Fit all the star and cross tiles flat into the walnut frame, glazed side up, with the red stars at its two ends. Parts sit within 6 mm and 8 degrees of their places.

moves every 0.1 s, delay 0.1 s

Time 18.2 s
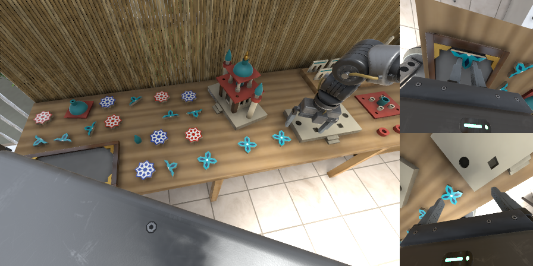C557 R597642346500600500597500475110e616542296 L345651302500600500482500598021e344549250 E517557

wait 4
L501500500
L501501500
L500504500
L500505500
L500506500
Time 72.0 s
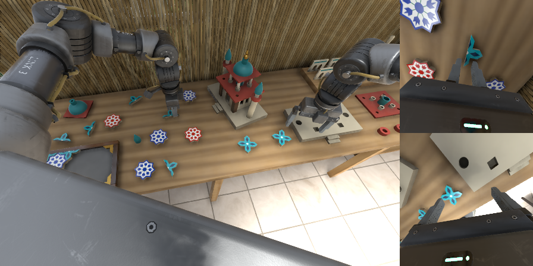C557 R597641346500600500597500475110e616541296 L473654374500600499483501599024e425556350 E517557

hold
hold
hold
L500501500
L500504500
L500507500
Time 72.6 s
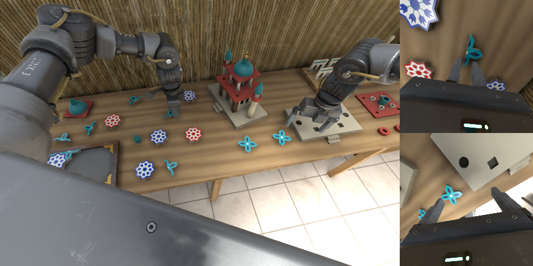C557 R597641346500600500597500475110e616541296 L473655374500600499483501599024e426556350 E517557

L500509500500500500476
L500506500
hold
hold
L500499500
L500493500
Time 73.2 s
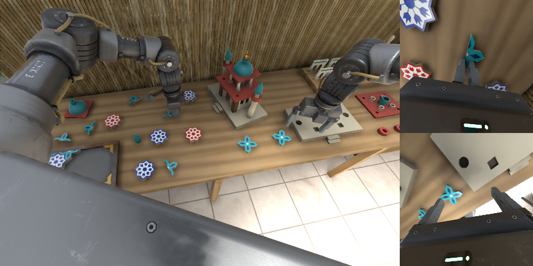C557 R597641346500600500597500475110e616541296 L473658374500600499483501599009e426558350 E517557

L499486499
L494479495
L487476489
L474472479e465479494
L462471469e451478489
